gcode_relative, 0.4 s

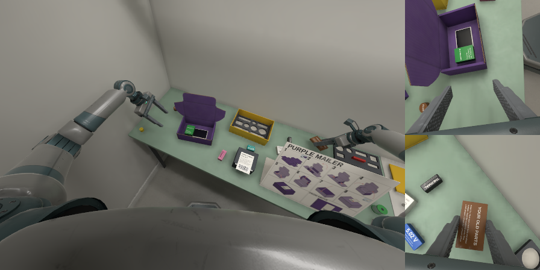R 573 -709 71, 35 13 -93, 38 -92 1, 53. L 637 266 172, 8 -45 -89, -97 18 -18, 84. Base. Head 3 57. Camera 125 1 806, 54 3 -84, 5 -100 0

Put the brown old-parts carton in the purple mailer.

T1 G91 G1 X7.3 Y88.6 Z21.8 A-0.3 B0.0 C11.9 S51.0
T2 G91 G1 X0.2 Y0.1 Z-0.1
